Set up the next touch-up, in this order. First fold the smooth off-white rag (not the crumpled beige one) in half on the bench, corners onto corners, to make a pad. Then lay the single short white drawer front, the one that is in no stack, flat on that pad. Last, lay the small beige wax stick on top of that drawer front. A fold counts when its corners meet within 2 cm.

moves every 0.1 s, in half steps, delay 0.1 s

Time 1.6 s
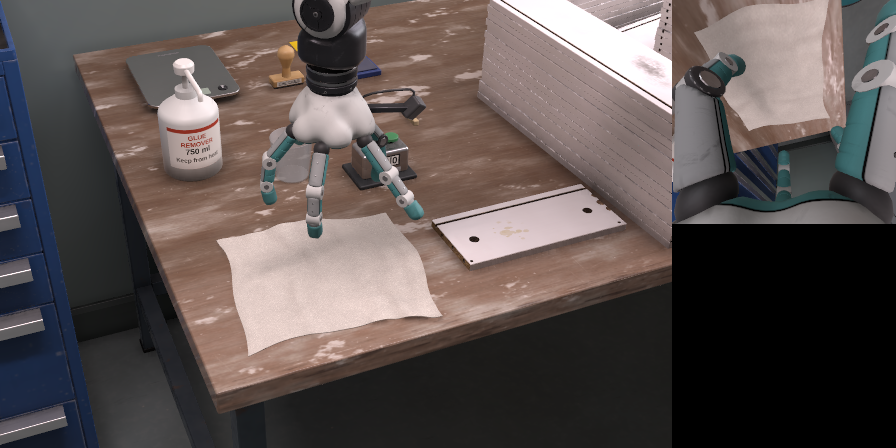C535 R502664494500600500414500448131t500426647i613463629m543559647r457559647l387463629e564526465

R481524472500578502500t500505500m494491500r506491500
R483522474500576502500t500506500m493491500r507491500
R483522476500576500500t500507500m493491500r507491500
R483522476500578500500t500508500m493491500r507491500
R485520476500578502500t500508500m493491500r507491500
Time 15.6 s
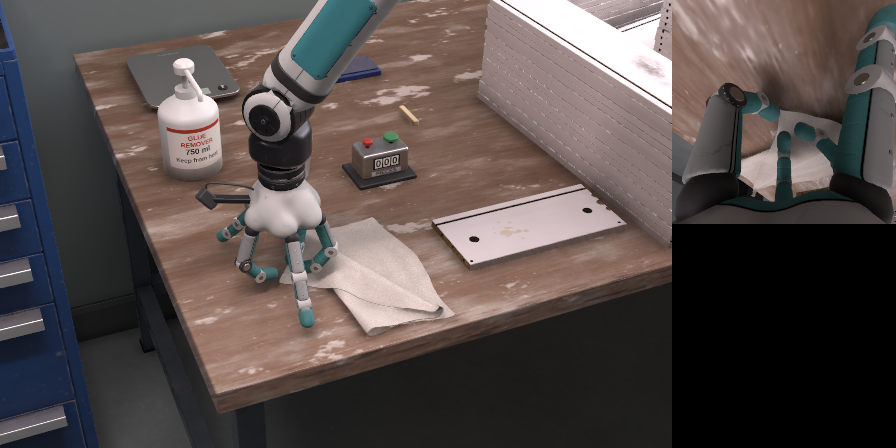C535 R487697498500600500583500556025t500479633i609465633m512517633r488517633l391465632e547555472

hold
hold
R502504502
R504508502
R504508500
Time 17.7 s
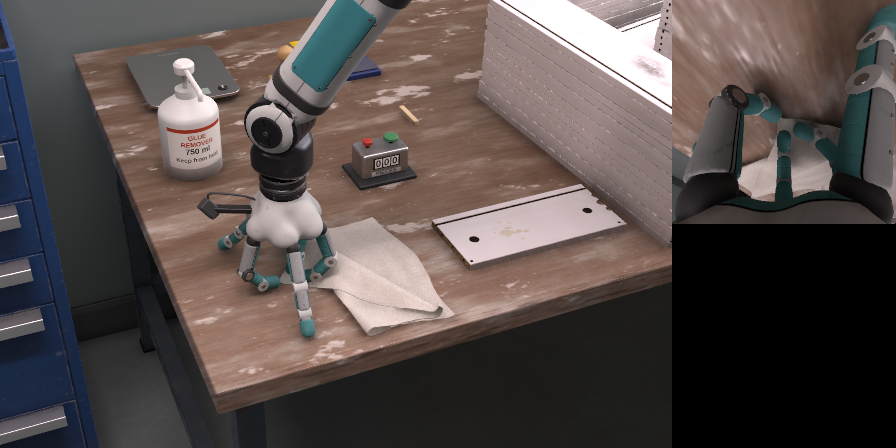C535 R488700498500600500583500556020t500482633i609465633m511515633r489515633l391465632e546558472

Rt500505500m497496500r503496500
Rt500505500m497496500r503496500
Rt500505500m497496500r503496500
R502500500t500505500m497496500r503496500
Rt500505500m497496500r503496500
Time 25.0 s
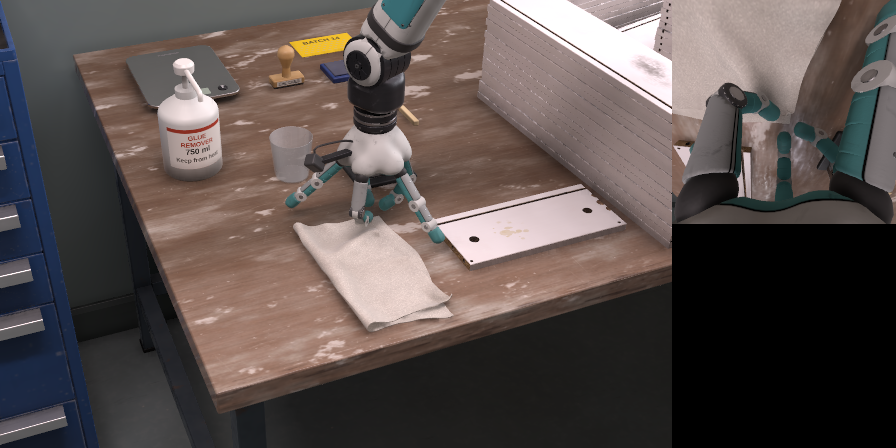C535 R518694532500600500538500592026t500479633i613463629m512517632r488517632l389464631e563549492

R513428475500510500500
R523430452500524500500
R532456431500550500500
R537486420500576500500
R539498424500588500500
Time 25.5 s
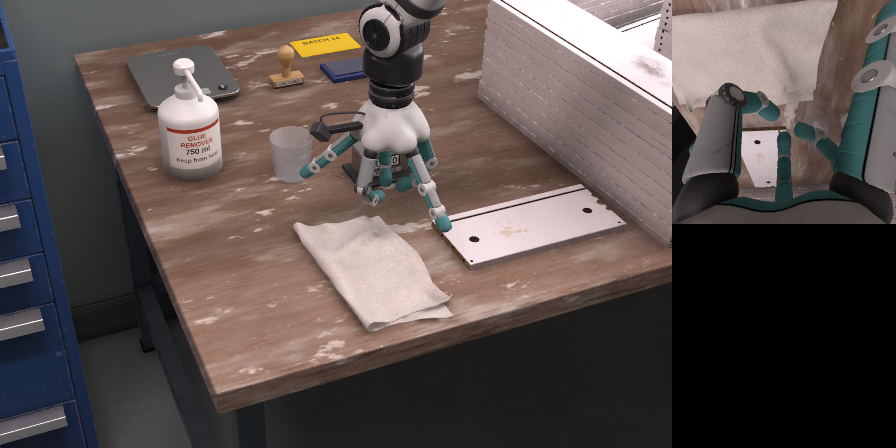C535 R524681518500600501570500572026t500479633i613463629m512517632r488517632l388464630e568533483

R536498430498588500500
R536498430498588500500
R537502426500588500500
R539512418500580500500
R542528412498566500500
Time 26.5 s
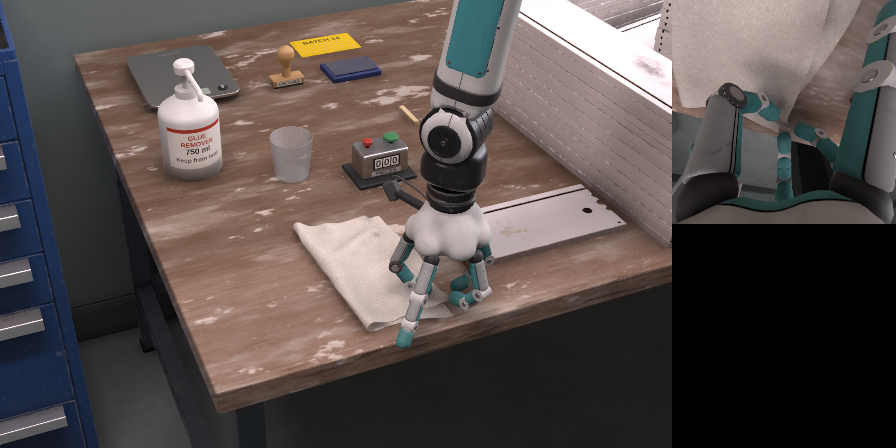C535 R539699486500600500598500480026t500479633i613463629m512517632r488517632l388464630e559537475

hold
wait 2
Rt500502500m499499500r501499500l499500499
Rt500505500m497496500r502496500
Rt500505500
Rt500505500m497496500r503496500l498499498
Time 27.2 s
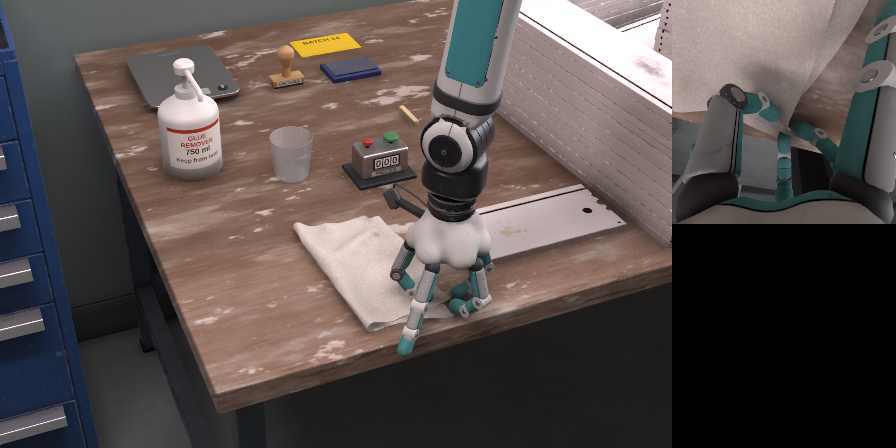C535 R540700486500600500598500480023t500481633i613463629m511516632r489516632l389464631e558537475

Rt500505500m497496500r503496500
Rt500505500m497496500r503496500
Rt500505500m497496500r503496500
Rt500505500m497496500r503496500
Rt500505500m496496500r504496500
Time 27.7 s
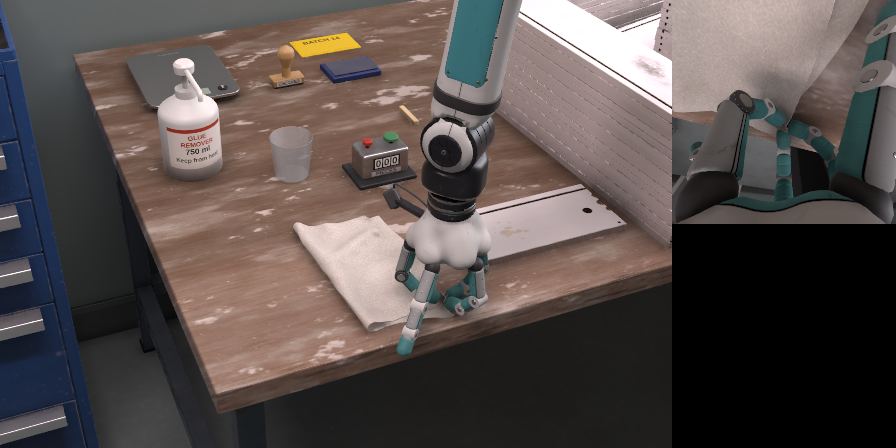C535 R540700486500600500598500480008t500489633i613463629m508510633r492510633l388464630e558537475

Rt500505500m496495500r504496499
Rt500505500m494494501r506495500
Rt500506500m497498498r507494500
Rt500502498m496497497r504498497
Rt500505495i499500501m493494496r506495494l500500499
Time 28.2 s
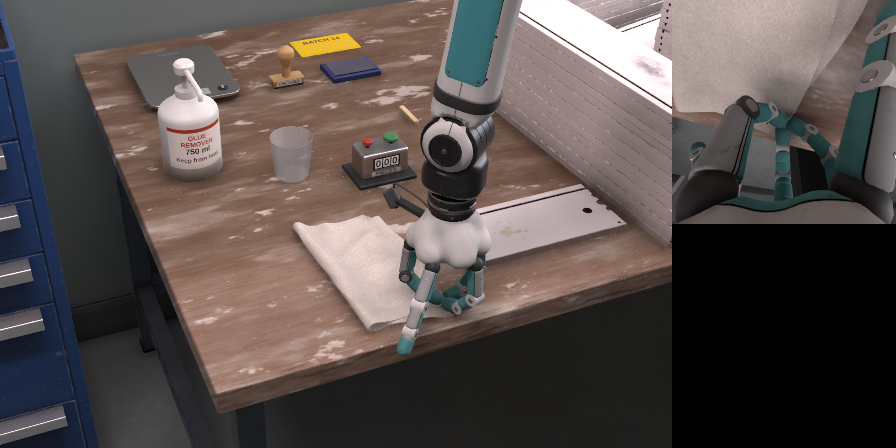C535 R540699486500600500598500480002t500494636i613463629m507507637r493507637l388464630e559537475

Rt500507493i496501504m492491494r507494492l503501503
Rt500508494i493503506l506502505
R502500500i493503506m492492494r507494494l507502506
Ri494502505l506502505
Ri494502505l506502505
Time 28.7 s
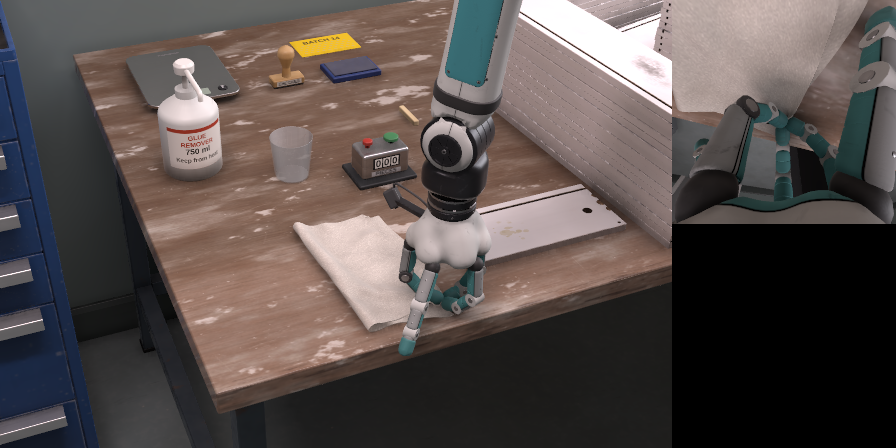C535 R540699486500600500598500480001t500493635i606466635m506506637r493507636l395466636e559537475

Ri494502504
Ri495502504
R502498500i497501502
R500484496i495501503
R499472488i498500501
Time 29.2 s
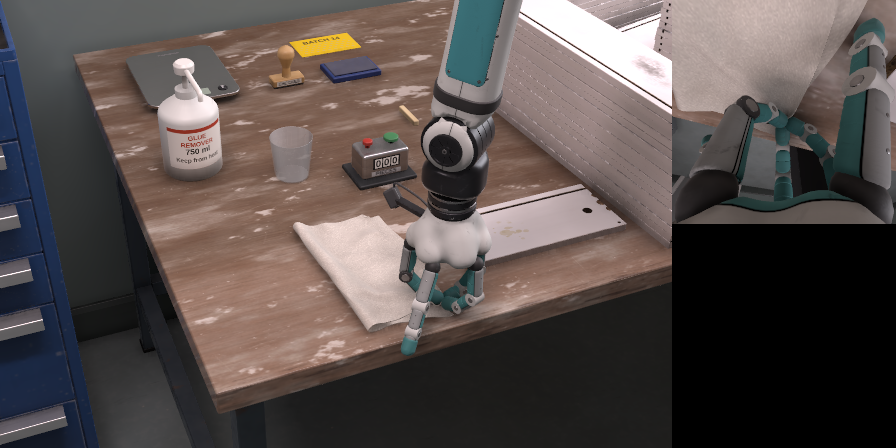C535 R540699486500600500598500481001t500493635i600468640m506506637r493507636l400467640e559536474

R498472478
R497482472
R497502477
R497518488
R500516496
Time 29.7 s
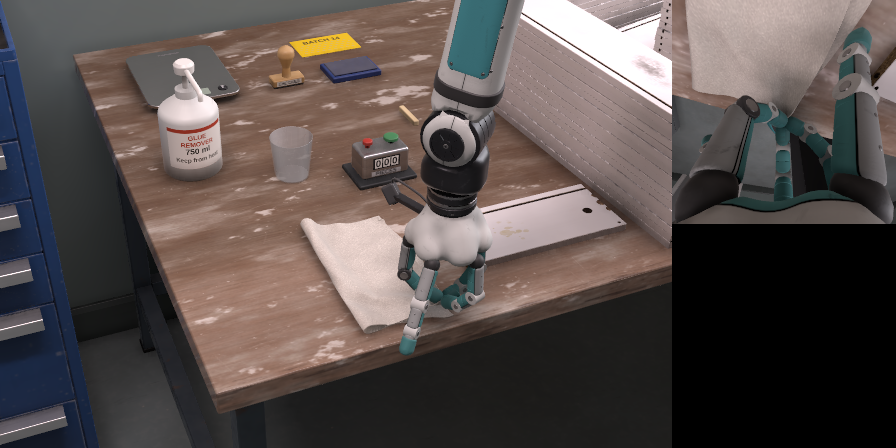C535 R539696480500600500598500480001t500493635i595469643m506506637r493507636l400467640e558534470

hold
hold
hold
Rt500506494i505499496m494494494r505495494l499500499
Rt500498496i507498495m499501495r501501496l494498496
Rt500489498i512496491m505509497r496508497l493498495
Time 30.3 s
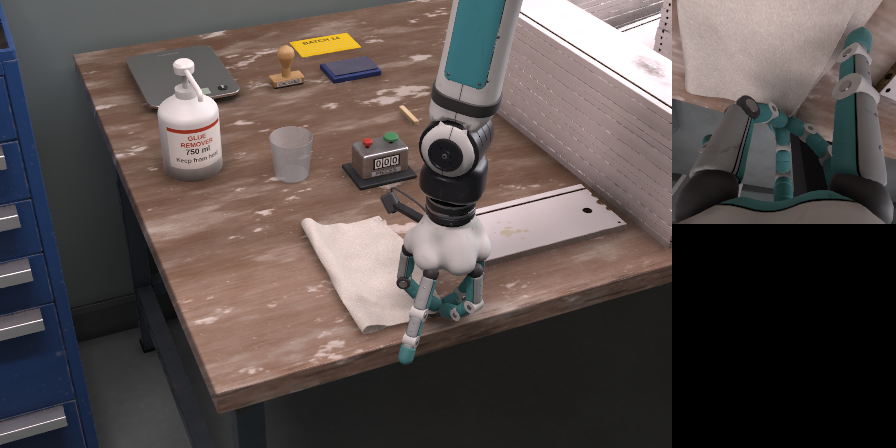C535 R538697480500600500598500480001t500493635i596469643m506506637r493506635l400467640e558535470

Rt500487499i512496491m507512498r495511498l491497493
Rt500488500m506511498r494510499l492497493
Rt500495500m503505499r497505500
Rl496499496
Ri504499497
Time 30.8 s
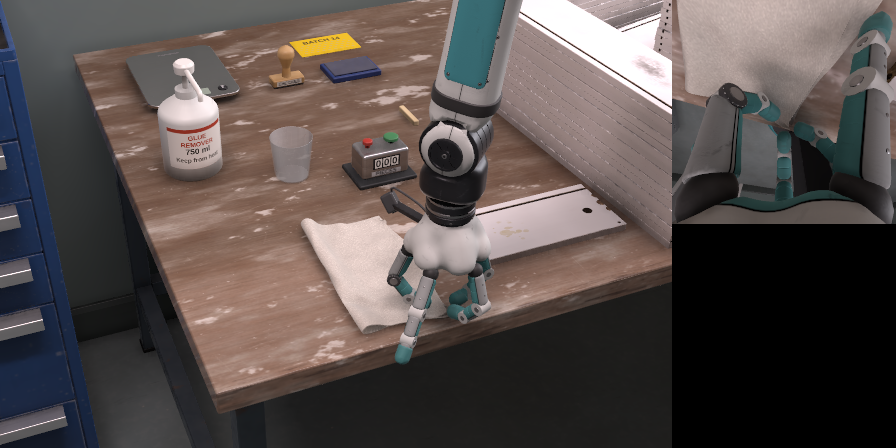C535 R538697480500600500598500480025t500479633i605466636m512517633r488517632l390464632e558535470

Rl497499497
Ri504499497l496499496
Ri505499496
Ri504499496l497499497
Ri503499497
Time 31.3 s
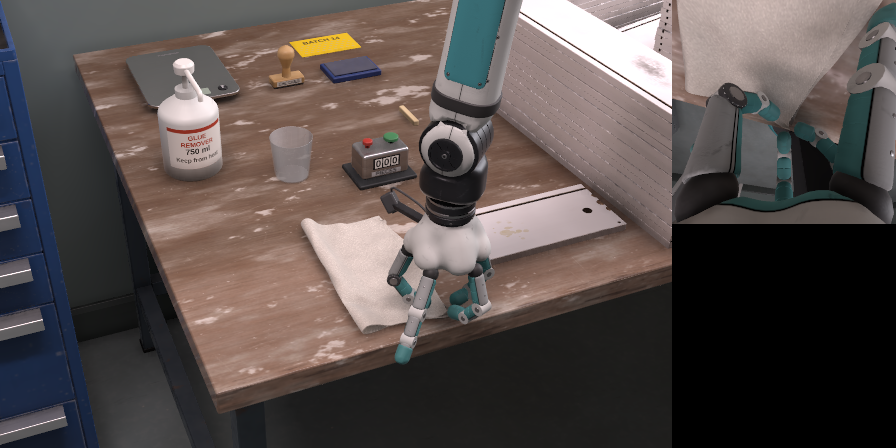C535 R538697480500600500598500480026t500479633i610464632m512517633r488517632l389464631e558535470

R502484500
R502460500
R502440500
R502432500
R502446500
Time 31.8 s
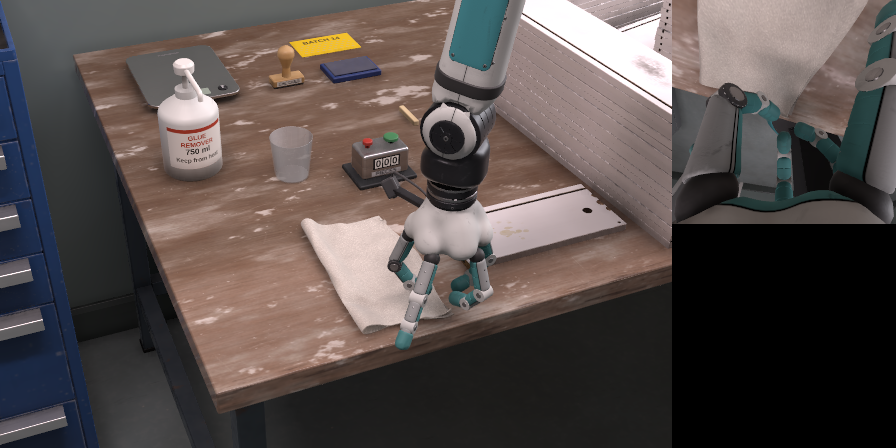C535 R538688480500600500598500480026t500479633i612464629m512517633r488517632l388464630e565525467

R502474500
hold
hold
hold
hold
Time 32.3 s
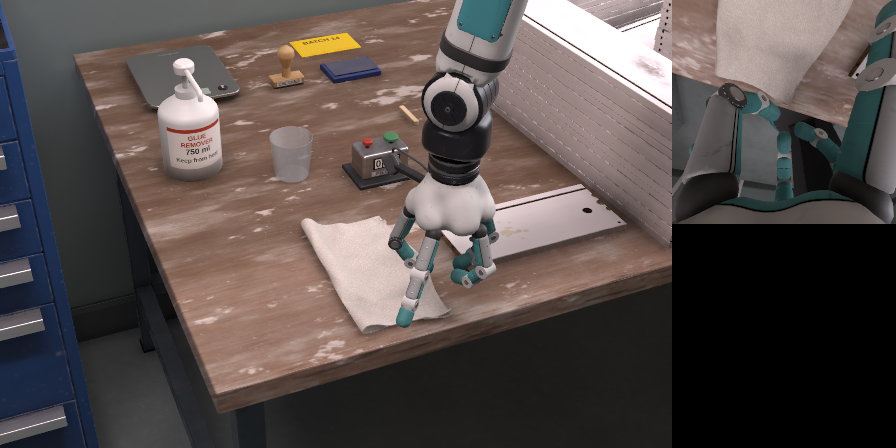C535 R538683480500600500598500480026t500479633i612464629m512517633r488517632l388464630e567523466

R496500522500488500500
R487502547500474500500
R478502568500454500500
R473502579500436500500
R472502583500426502500
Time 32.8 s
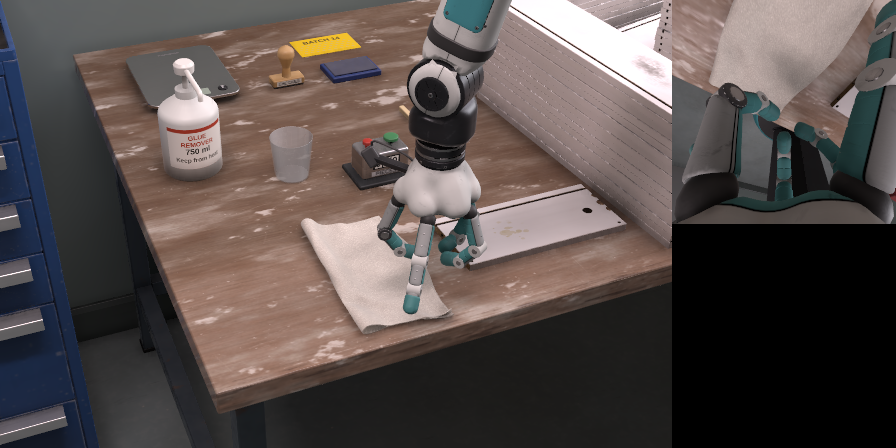C535 R534683493500600500599500514026t500479633i612464629m512517633r488517632l388464630e567527473

R472504583500420502500
R472504583500418500500
R470504585502420500500
R468512591502426500500
R467524593502438500500
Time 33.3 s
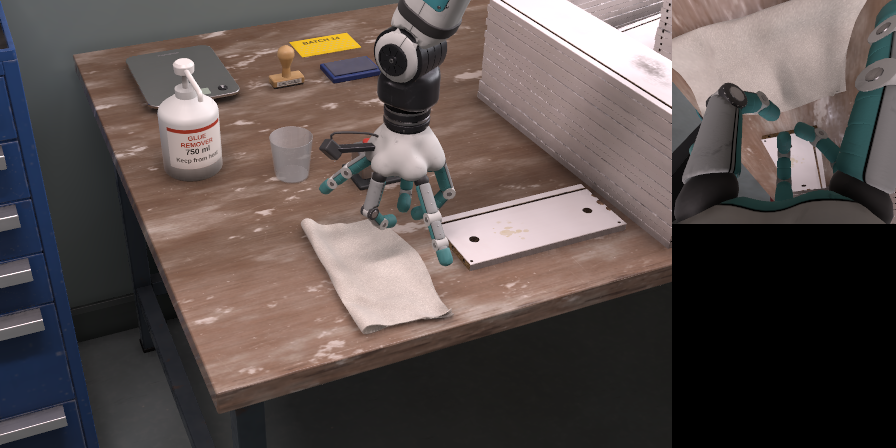C535 R525686517500600500563500578026t500479633i612464629m512517633r488517632l388464630e566536484

R475546576500466500500
R484562551500490502500
R493556523502498502500
R499538508
R500518500
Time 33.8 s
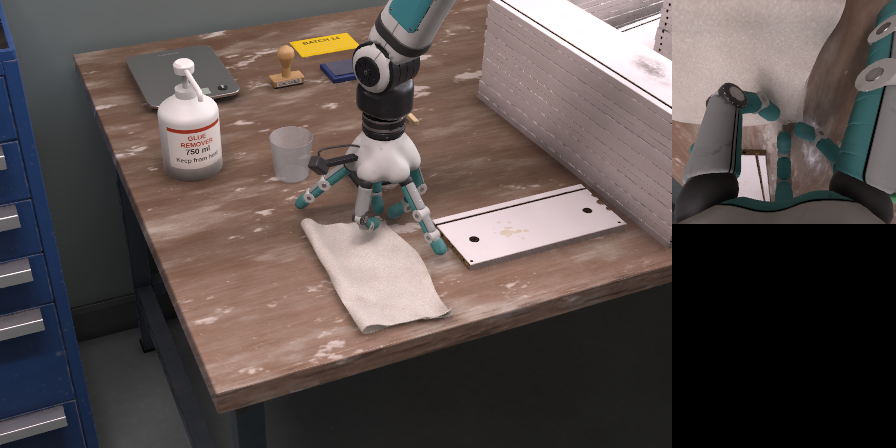C535 R521699530500600500550500587026t500479633i612464629m512517633r488517632l388464630e562551493

hold
hold
hold
Rt500502500m499498500r501499500l499500499
Rt500505500m497496500r503496500
R502498500t500505500m497496500
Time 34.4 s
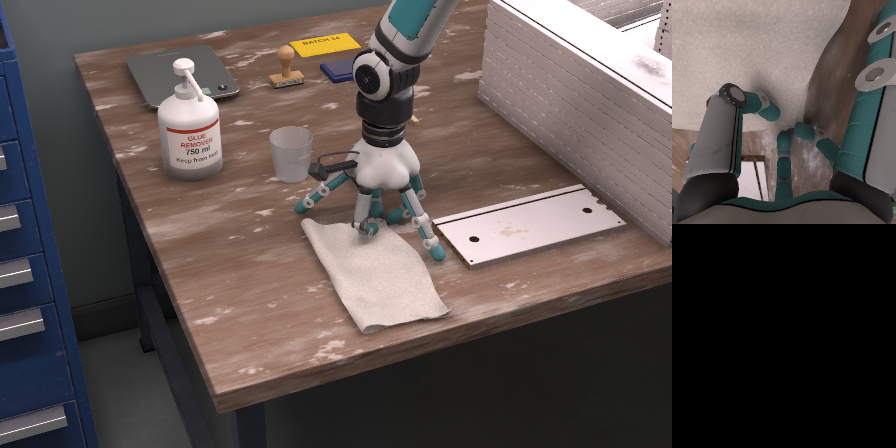C535 R520700530500600500550500587022t500481633i612464629m511515633r489516632l389464631e562551493

Rt500505500m497496500r503496500l498499498
Rt500505500m497496500r503496500
Rt500505500m497496500r503496500
Rt500505500m497496500r503496500
Rt500505500m497495500r503496500
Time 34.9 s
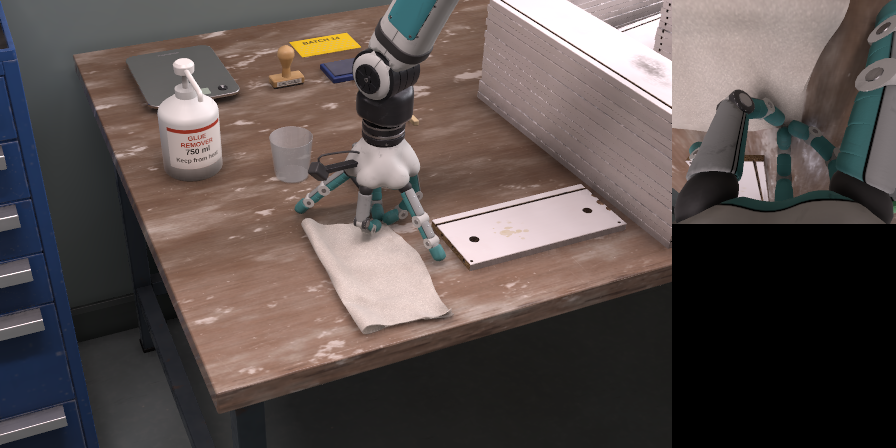C535 R520700530500600500550500587009t500488633i612464629m507510633r492511633l388464630e562551493

Rt500505500m497495499r503496500
Rt500505500m496495501r504496500
Rt500505500m495495501r504495501
Rt500506500m494494500r505495501
Rt500507499m497498498r505494499
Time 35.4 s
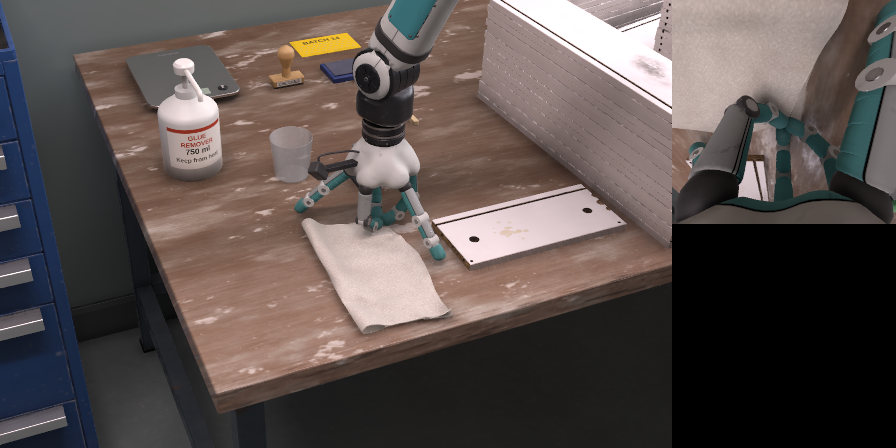C535 R520699530500600500550500587000t500494634i612464629m505505636r494506635l388464630e562551493

Rt500502498m497497498r504498498
Rt500505494i499500501m495495495r506496496l500500499
R502504498t500507493i494502505m492493494r507494495l503501503
Rt500508493r507494495l506502505
Ri494502505l507502506
Ri494502505l507502505
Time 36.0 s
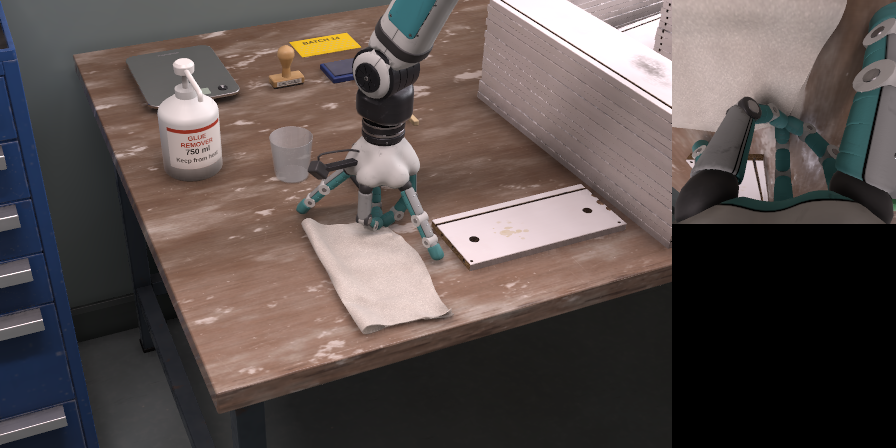C535 R520699530500600500550500587000t500494635i608465634m506504637r495504636l393465635e562551493

Ri494502505m493494494l506502505
Ri494502504
R502500498i494502504l505502503
R502486504i493502504l503501502
R501476510i493502504l503501502
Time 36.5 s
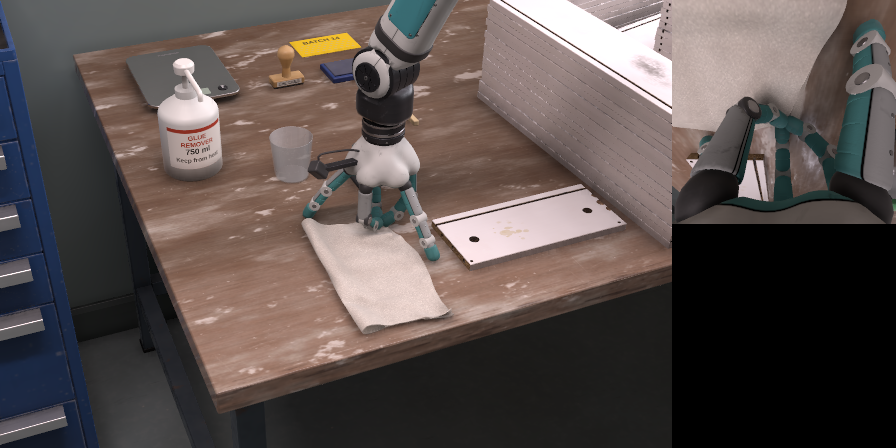C535 R520699530500600500550500587000t500494635i600468640m506504637r495504636l400467640e562550493

R500486514i494502504l504501502
R500504514i495502503
R499508510
R500502504i499500500l504501502
Ri499500500l504502502
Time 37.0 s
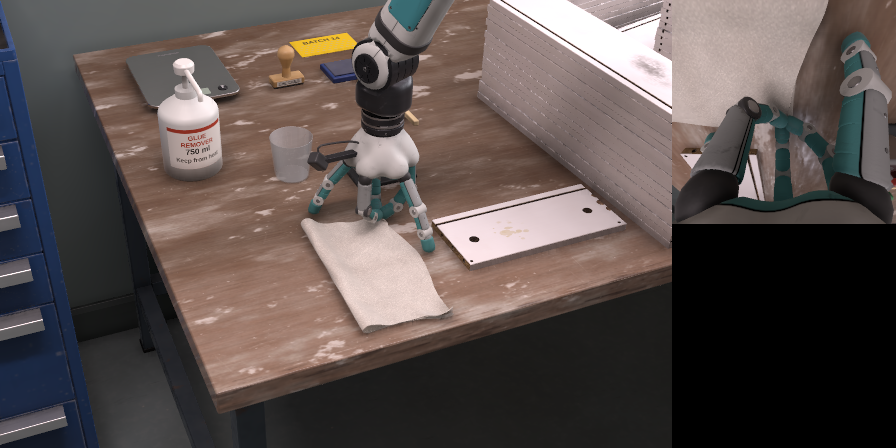C535 R520698533500600500550500587000t500494635i592470644m506504637r495504636l405469642e563551494

Ri499500500
Ri497501501l503501501
Rl503501501
R502496504
R501496508
hold
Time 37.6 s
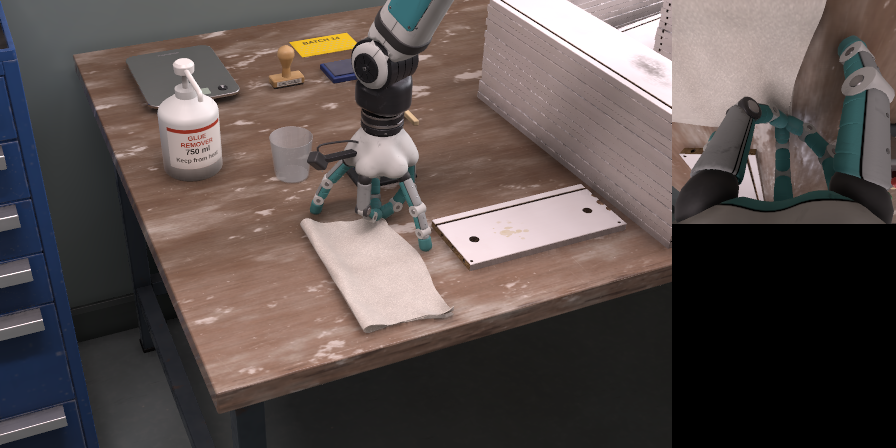C535 R520697534500600500550500587000t500494635i589471645m506504637r495504636l410471645e563551494

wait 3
Rt500507493i501500500m493495494l499500500
Rt500501495i508497496m497500495r502500496l492497496
Rt500491497i513496492m503509496r495510499l484495491
Rt500485499i520494487m506513497r493513498l483494489
Rt500486500m506512498r493514500l486495490
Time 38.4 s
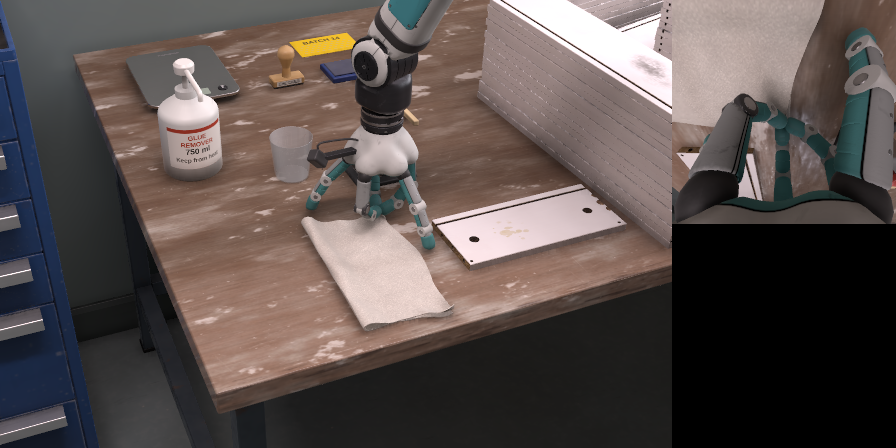C535 R520697534500600500550500587010t500486633i601467638m508510633r491510634l397467637e563551494

Rt500492500i512496491r496507499l491497492
Rl494498495
Rm501501500r500500499
hold
hold
R504502498500516500500
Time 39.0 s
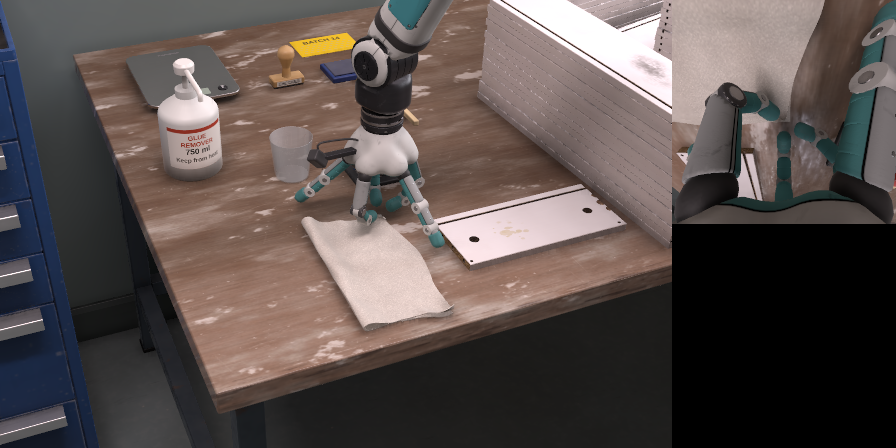C535 R520697534500600500550500587026t500479633i612464630m512517632r488517633l387463629e563551494

R506508497500532500500
R507508495500536500500
R507506495500532500500
R508502499500520500500
R509500505
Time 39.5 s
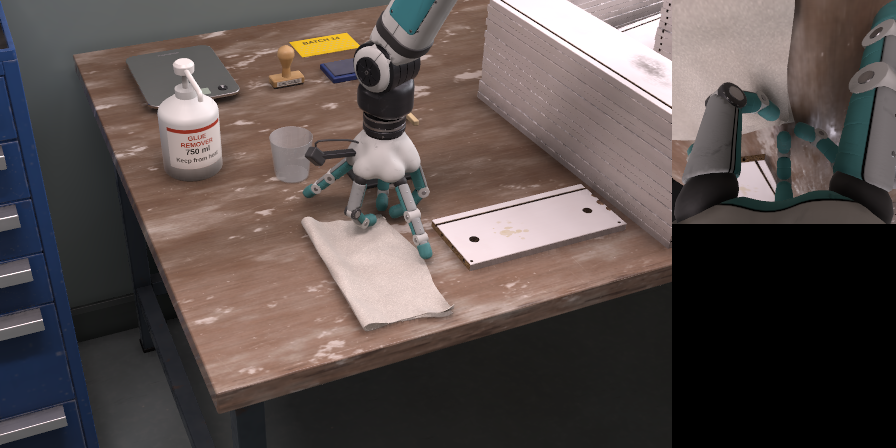C535 R521699534500600500570500572026t500479633i612464630m512517632r488517633l387463629e563552494

R511498511
R511498511
R511498511
R511498511
R511496509
